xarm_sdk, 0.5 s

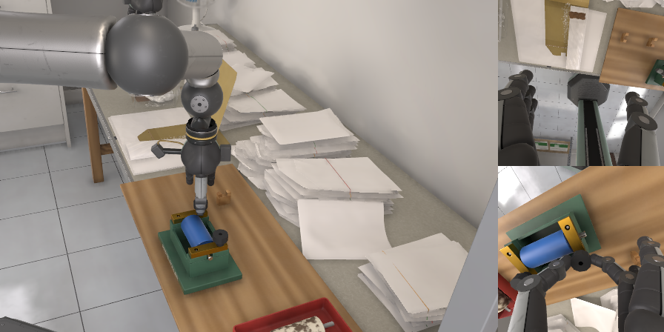R 520 -239 112, -1 -2 -100, 40 92 -2, 23, tips 0 -21 145, 23 83 143, 0 19 146, -23 80 144. L 544 133 321, 0 0 -100, 0 -100 0, 126, tips 0 76 145, 23 -74 147, 0 -74 147, -23 -74 147. Base. Camera 174 -1005 726, 43 73 -53, 88 -48 6
right.set_servo_cartesian([519.9, -238.7, 111.8, -179.0, -0.1, 156.5])
right.set_gripper_position(152)
right.move_thumb(0.0, -21.1, 144.9)
right.move_index(23.0, 83.1, 142.9)
right.move_middle(0.0, 19.2, 146.3)
right.move_ring(-23.0, 79.9, 143.9)
left.set_servo_cartesian([543.5, 133.1, 320.6, -179.9, 0.1, 0.0])
left.set_gripper_position(850)
left.move_thumb(0.0, 75.7, 144.9)
left.move_index(23.0, -74.0, 146.6)
left.move_middle(0.0, -74.0, 146.6)
left.move_ring(-23.0, -74.0, 146.6)
base.move(0.0, 0.0, 0.0)

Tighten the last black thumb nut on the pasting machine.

right.set_servo_cartesian([521.9, -238.6, 112.0, -179.5, 0.9, 97.2])
right.set_gripper_position(51)
right.move_thumb(0.0, -16.9, 142.9)
right.move_index(23.0, 79.7, 144.2)
right.move_middle(0.0, 11.9, 143.8)
right.move_ring(-23.0, 77.5, 145.3)
left.set_servo_cartesian([543.6, 133.3, 320.4, -179.9, 0.1, 0.0])
base.move(-0.1, 0.1, 0.0)
